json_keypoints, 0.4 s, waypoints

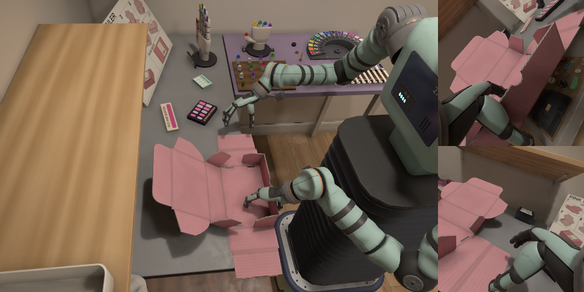R 438 -235 66, 15 44 -88, 99 -5 14, 75, tips 12 -4 105, 18 83 105, 3 83 105. L 401 49 12, 4 -1 -100, -97 25 -4, 81, tips 13 5 103, 18 -89 104, 4 -90 105. Base. Camera 624 476 837, -11 -62 -77, -99 11 5
{"right": {"points": [420.8, -288.0, 171.9, 391.7, -232.2, 59.3, 485.1, -237.1, 72.4], "thumb": [12.3, -4.0, 104.5], "index": [17.6, 83.2, 105.3], "middle": [2.9, 82.9, 105.2]}, "left": {"points": [396.0, 49.6, 131.8, 352.0, 61.3, 10.0, 449.3, 36.2, 13.9], "thumb": [13.5, 5.3, 103.1], "index": [18.2, -89.3, 104.2], "middle": [3.7, -89.9, 104.7]}, "base": [0.0, 0.0, 0.000]}

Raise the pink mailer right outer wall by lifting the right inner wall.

{"right": {"points": [402.4, -334.5, 116.9, 387.5, -261.4, 10.3, 483.9, -282.3, 29.9], "thumb": [12.3, -10.6, 103.4], "index": [17.6, 88.7, 104.1], "middle": [3.9, 89.7, 105.2]}, "left": {"points": [400.8, 48.3, 123.0, 352.1, 60.8, 3.0, 449.4, 35.2, 3.1], "thumb": [13.2, 5.0, 103.2], "index": [18.1, -89.3, 104.5], "middle": [5.2, -91.3, 106.2]}}
